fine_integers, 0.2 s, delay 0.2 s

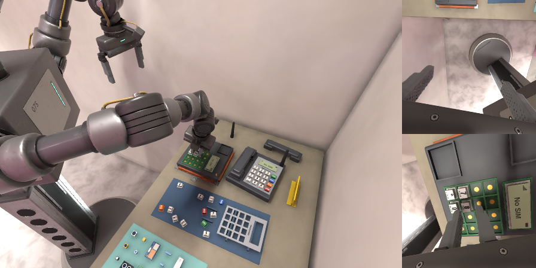R 578 -42 69, -11 19 -98, 79 -58 -20, 22. L 375 71 394, 0 0 -100, -76 -65 0, 110. Base. Camera 495 -614 754, 12 69 -71, 98 -19 -1
57841,-4247,6877,-26132,-13050,260,2234,37529,7100,39438,-28541,13092,25,11000,0,0,0

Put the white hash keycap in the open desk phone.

58350,-14593,6913,-25588,-15911,321,2231,37549,7035,39437,-28537,13090,31,11000,-1,0,2
